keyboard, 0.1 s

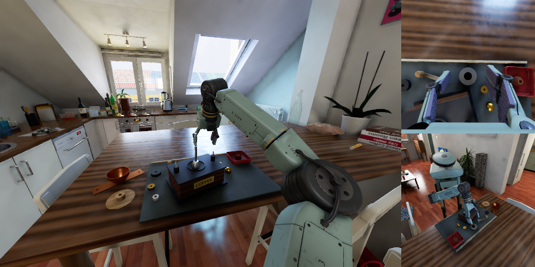R 18 229 568, -11 91 41, 96 -1 27, 74. Base. Head 13 19. Camera 352, 0 32 95, 100 0 0

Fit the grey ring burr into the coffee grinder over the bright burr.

> f14
